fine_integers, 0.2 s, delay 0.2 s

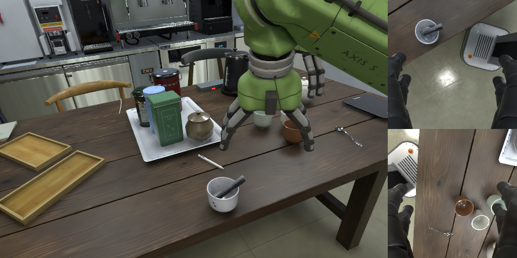R 341 -180 276, 11 7 -99, 84 -54 5, 126, tips 18 -72 147, 18 72 147, -18 72 147, -18 -72 147. L 366 134 280, 3 -28 -96, -97 -24 4, 126, tips 18 74 147, 18 -74 147, -18 -74 147, -18 74 147. Camera 316 531 527, 38 -78 -49, -91 -40 -7
34126,-18014,27560,-27385,-14995,-2093,12610,1842,-7216,14685,1842,7196,14696,-1842,7196,14696,-1842,-7197,14696,36568,13407,28044,23039,-17972,3008,12610,1842,7401,14657,1842,-7408,14653,-1842,-7408,14653,-1842,7408,14653

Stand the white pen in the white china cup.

37169,-16622,27085,-26395,-18501,-2528,9518,1842,-5691,14693,1842,5221,14709,-1842,5221,14709,-1842,-5221,14709,34330,13415,28074,23034,-17978,3008,12610,1842,7401,14657,1842,-7408,14653,-1842,-7408,14654,-1842,7408,14653
